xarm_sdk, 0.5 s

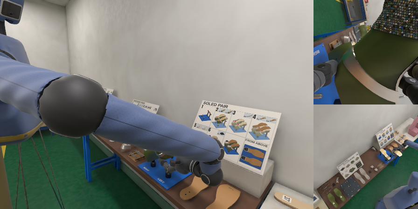R 760 -374 177, -26 96 -8, 23 14 96, 91, tips 0 -56 176, 15 59 178, -15 55 178. Base. Camera 464 -1004 537, 36 91 -19, 93 -37 3
arm.set_servo_cartesian([759.7, -374.5, 176.8, 94.9, -14.7, -166.4])
arm.set_gripper_position(507)
arm.move_thumb(0.0, -56.0, 176.0)
arm.move_index(15.2, 59.3, 178.0)
arm.move_middle(-15.2, 55.3, 177.9)
base.move(0.0, 0.0, 0.0)

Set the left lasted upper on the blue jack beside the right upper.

arm.set_servo_cartesian([759.7, -374.1, 154.7, 95.3, -14.6, -166.3])
arm.set_gripper_position(425)
arm.move_thumb(0.0, -7.6, 164.0)
arm.move_index(15.2, 19.8, 172.1)
arm.move_middle(-15.2, 15.6, 170.1)
